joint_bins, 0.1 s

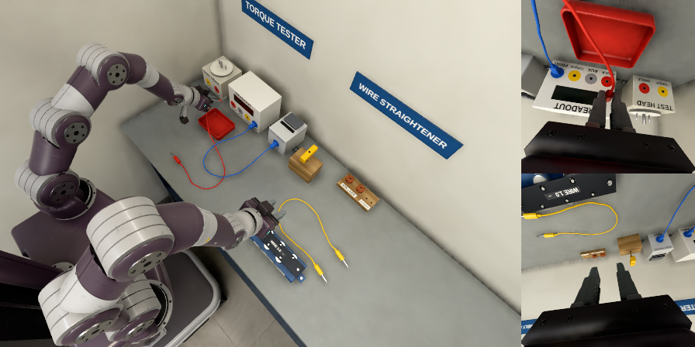R joints 5 -4 41 121 -8 -26 4, 472 -211 216, 74 0 -67, 0 100 0, 32. L joints 14 46 13 93 -29 -19 19, 633 296 120, 71 2 -71, -2 100 0, 14. Torso joints 767. Base. Camera 222 -389 996, 33 33 -88, 74 -67 3

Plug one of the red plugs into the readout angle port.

128 128 128 128 128 128 128 86 128 138 130 121 129 124 125 0 128 128 128 128
